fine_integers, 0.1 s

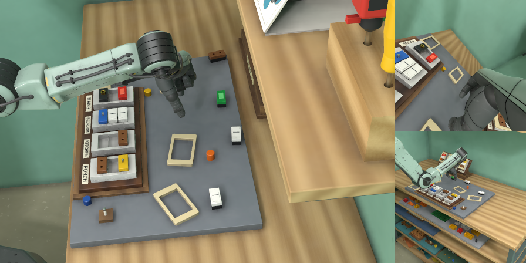R 677 -28 101, 21 -5 -98, 23 97 0, 34, tips 19 19 148, 20 93 150, 8 52 89, -13 48 79. Camera 460 -1171 1071, 16 72 -68, 96 -26 -5
67709,-2767,10132,3400,29016,-319,3405,1945,1922,14832,1955,9252,14969,788,5222,8896,-1320,4834,7925

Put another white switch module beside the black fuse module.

72080,-6017,10155,3557,28254,-492,3599,1955,1787,14834,1935,9366,14966,787,5247,8940,-1321,4822,7904
